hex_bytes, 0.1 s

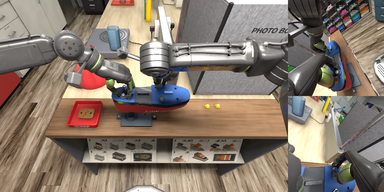R 61 382 376, 2 100 4, 46 -5 89, 14, tips 14 31 124, 24 61 126, 6 60 126, -10 43 56, -22 42 51. L -75 382 326, 4 100 0, -99 4 -14, 12, tips 11 -33 124, 26 -62 126, 6 -57 125, -10 -43 56, -22 -42 51. Base. Head 0 50. Camera 1387, 0 77 64, 100 0 0

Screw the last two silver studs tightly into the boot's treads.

8007FE7F480D8076A4BC58057EA7FF80080E8008008207F98027EC81B7FF7F28217FA8067F27FA7F769EB9581380F8067FD7DE7FC8007C980180180281A801818817800800800800800
